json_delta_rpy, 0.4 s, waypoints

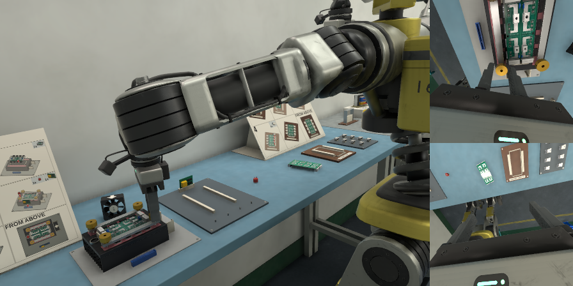R 298 -286 362, 0 0 -100, 0 -100 0, 110. L 368 399 80, 0 -1 -100, 94 -35 0, 31. Base. Camera -232 709 428, 73 -62 -28, -66 -75 -7

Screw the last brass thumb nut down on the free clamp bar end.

{"right": {"position": {"x": 0.0, "y": -0.1, "z": -0.3}}, "left": {"position": {"x": 0.0, "y": 0.0, "z": 0.1}, "rotation": {"roll": 0.0, "pitch": -0.1, "yaw": 55.3}}, "base": {"forward": 0.1, "left": 0.0, "turn_left": 0.0}}
